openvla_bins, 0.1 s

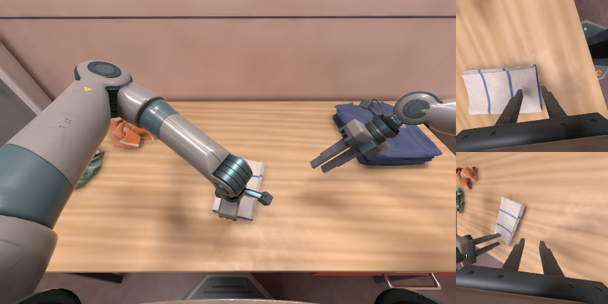R 294 44 588, -50 56 67, 87 32 38, 39. L 19 183 615, 4 51 86, -24 84 -49, 50. Base. Head 0 50. Camera 1441, 0 -64 -77

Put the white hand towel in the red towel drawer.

128 128 128 128 128 128 79 128 130 130 128 128 128 100 128 128 128 128 128
